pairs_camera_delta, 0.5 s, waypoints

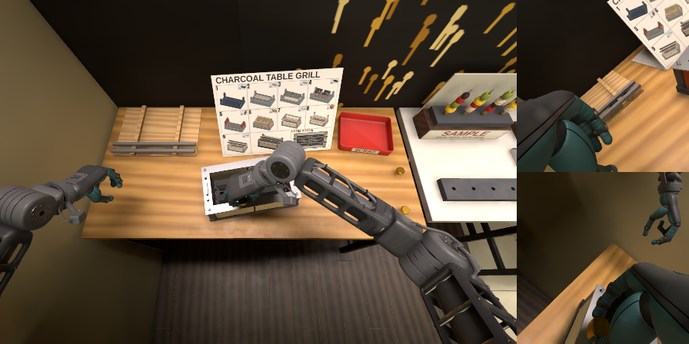R -45 81 689, -3 41 91, -99 11 -8, 20, tips 15 28 124, 24 63 126, 6 63 125, -10 43 56. L -408 53 666, 0 40 92, -17 90 -40, 24, tips 15 -27 124, 24 -67 125, 6 -66 125, -10 -40 66. Base. Head 1 66. Camera 824, 0 -40 -91

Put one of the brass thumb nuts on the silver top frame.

R: position x=-101 y=+15 z=+2 rotation rx=-0.2 ry=-6.9 rz=-15.6 grip=-15 thumb thumb_x=+1 thumb_y=+13 thumb_z=-4 index index_x=-1 index_y=-8 index_z=-2 middle middle_x=+1 middle_y=-6 middle_z=-2 ring ring_x=+0 ring_y=+0 ring_z=+0 | L: position x=+0 y=+0 z=+0 rotation rx=+0.0 ry=+0.1 rz=+0.0 thumb thumb_x=+0 thumb_y=-1 thumb_z=+0 middle middle_x=+0 middle_y=+0 middle_z=+0 ring ring_x=+0 ring_y=+0 ring_z=+0 | base forward=+0 left=+0 turn_left=+0.0 | head pan=+0.1 tilt=+0.0
